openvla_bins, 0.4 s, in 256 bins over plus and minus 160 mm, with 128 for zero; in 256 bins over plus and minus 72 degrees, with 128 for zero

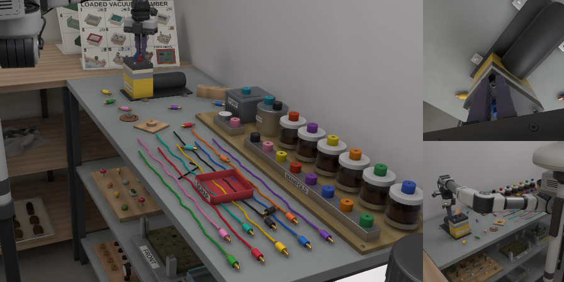R -253 -317 1973, -4 91 41, 98 13 -18, 8. Base. Camera 680, 5 -91 -41

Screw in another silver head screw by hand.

128 128 128 124 203 162 0 128 128 128
